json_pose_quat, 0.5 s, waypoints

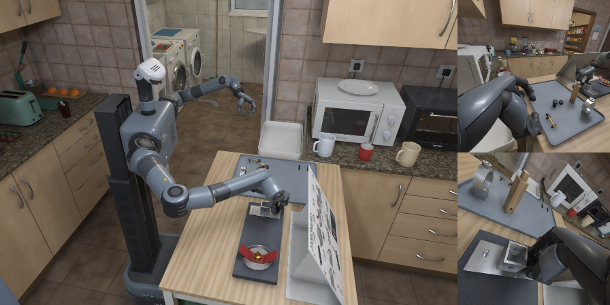R 635 -203 57, 0 0 -100, 42 91 0, 19, tips 17 28 123, 25 62 125, 6 64 124, -14 43 57. L 464 324 222, -1 -66 -75, -98 17 -13, 12, tips 17 -26 108, 26 -66 109, 6 -44 74, -13 -40 66. Base. Camera 551 -1179 1005, -10 82 -56, 99 12 0
{"right": {"position": [0.635, -0.203, 0.057], "rotation": [0.001, -0.218, -0.976, 0.000], "gripper": 0.019, "thumb": [0.017, 0.028, 0.123], "index": [0.025, 0.062, 0.125], "middle": [0.006, 0.064, 0.124], "ring": [-0.014, 0.043, 0.057]}, "left": {"position": [0.464, 0.324, 0.222], "rotation": [0.224, 0.586, -0.731, 0.270], "gripper": 0.012, "thumb": [0.017, -0.026, 0.108], "index": [0.026, -0.066, 0.109], "middle": [0.006, -0.044, 0.074], "ring": [-0.013, -0.040, 0.066]}, "base": [0.000, 0.000, 0.000]}

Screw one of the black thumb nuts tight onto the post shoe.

{"right": {"position": [0.635, -0.205, 0.058], "rotation": [0.003, -0.272, -0.962, 0.004], "gripper": 0.024, "thumb": [0.017, 0.026, 0.123], "index": [0.025, 0.065, 0.125], "middle": [0.006, 0.067, 0.125], "ring": [-0.013, 0.042, 0.057]}, "left": {"index": [0.025, -0.066, 0.109], "middle": [0.006, -0.044, 0.075]}}
